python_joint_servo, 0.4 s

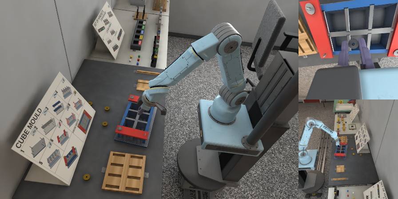R joints -30 26 -9 116 -18 23 28, 538 167 129, 36 -1 -93, -1 -100 0, 20. Torso joints 474. Base. Camera 511 857 928, -1 -70 -71, -99 -8 10
arm.servo_j([-0.517, 0.446, -0.161, 2.021, -0.319, 0.397, 0.483])
arm.gripper.move(0.020)
torso.move(0.474)
base.move(0.000, 0.000, 0.000)

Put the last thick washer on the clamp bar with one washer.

arm.servo_j([-0.762, 0.474, -0.214, 1.983, -0.404, 0.464, 0.724])
arm.gripper.move(0.000)
